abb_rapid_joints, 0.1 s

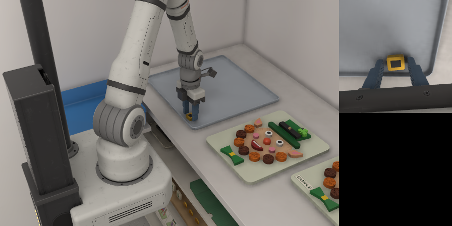R joints -32 30 129 0 21 26, 395 213 863, -1 0 -100, 10 -99 0, 42. Torso joints 521. Base. Camera -240 -937 1808, 35 73 -58, 89 -45 -3
MoveAbsJ [-32.4,29.9,129.4,0.5,20.9,26.0], vmax, fine, tool0;
g_MoveTo 42.1;
Set_torso [521.1];
Set_base [0.0,0.0,0.0];

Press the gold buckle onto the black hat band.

MoveAbsJ [-32.4,30.4,129.5,0.4,20.3,25.9], vmax, fine, tool0;
